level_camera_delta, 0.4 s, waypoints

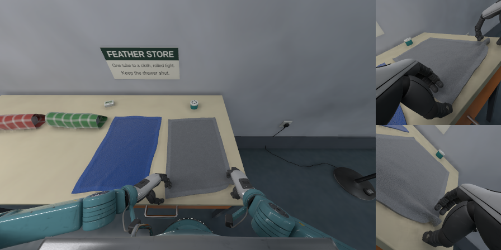R 176 541 152, 0 99 14, 0 -14 99, 50, tips 15 14 124, 21 80 125, 4 79 125. L -89 534 121, 40 91 -10, -35 5 -93, 37, tips 15 -21 125, 21 -73 126, 4 -73 126. Base. Head 0 49. Camera 1373, 0 75 66, 100 0 0

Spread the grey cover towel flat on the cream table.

R500499500500500500502t500498500i500501500m500501500 L500487501500500500515t500508500i500492500m500492500
